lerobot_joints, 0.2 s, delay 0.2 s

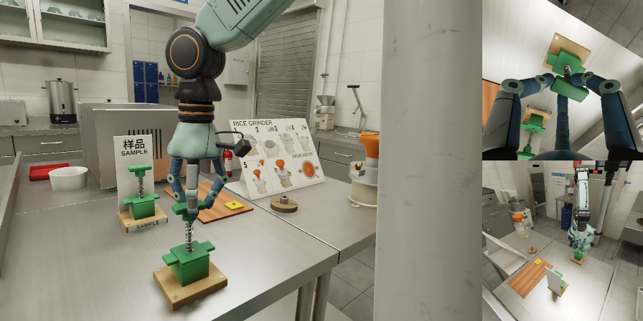R joints -41 4 120 -7 50 -52, 280 243 161, -1 1 -100, -12 99 1, 28, tips 0 -22 146, 19 11 146, -19 11 146. Torso joints 254. Base. Camera -150 365 356, 87 -42 -24, -43 -90 4
{"j1.pos": -40.5, "j2.pos": 4.0, "j3.pos": 119.7, "j4.pos": -6.8, "j5.pos": 49.8, "j6.pos": -52.2, "grip.pos": 19, "thumb_x.pos": 0.0, "thumb_y.pos": -22.1, "thumb_z.pos": 145.6, "index_x.pos": 18.6, "index_y.pos": 11.2, "index_z.pos": 145.7, "middle_x.pos": -18.6, "middle_y.pos": 10.9, "middle_z.pos": 145.7, "t1.pos": 254.1, "forward.pos": 0.0, "left.pos": 0.0, "turn_left.pos": 0.0}

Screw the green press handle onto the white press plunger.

{"j1.pos": -42.2, "j2.pos": 3.7, "j3.pos": 120.8, "j4.pos": -7.2, "j5.pos": 49.5, "j6.pos": 1.1, "grip.pos": 9, "thumb_x.pos": 0.0, "thumb_y.pos": -15.3, "thumb_z.pos": 142.9, "index_x.pos": 8.0, "index_y.pos": 6.9, "index_z.pos": 141.6, "middle_x.pos": -8.7, "middle_y.pos": 6.5, "middle_z.pos": 141.6, "t1.pos": 254.0, "forward.pos": 0.0, "left.pos": -0.1, "turn_left.pos": 0.0}
